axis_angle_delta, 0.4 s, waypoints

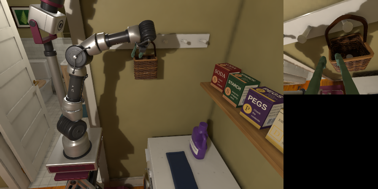R 426 244 764, -15 76 -63, 99 10 -11, 29. Camera 371 -710 1048, 8 86 -51, 100 -9 0

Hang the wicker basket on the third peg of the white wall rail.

position: 0.9 -7.7 -3.0; rotation: -0.94 -0.01 0.34 0.2
